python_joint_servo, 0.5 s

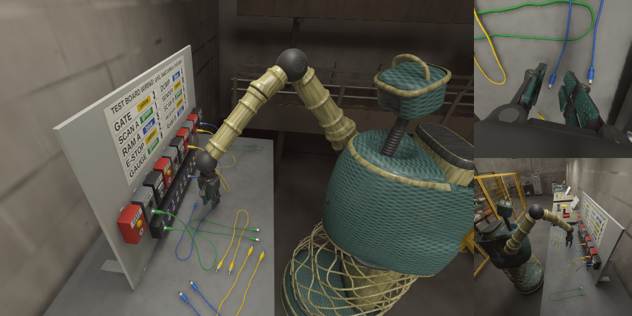R joints 141 -4 26 100 -21 -48 154, 706 28 68, -4 -7 -100, 90 -43 0, 34. Torso joints 486. Base. Camera 539 746 831, 6 -81 -58, -100 -10 2
arm.servo_j([2.466, -0.078, 0.459, 1.746, -0.364, -0.844, 2.686])
arm.gripper.move(0.034)
torso.move(0.486)
base.move(0.000, 0.000, 0.000)

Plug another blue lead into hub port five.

arm.servo_j([2.455, -0.083, 0.455, 1.748, -0.365, -0.825, 2.702])
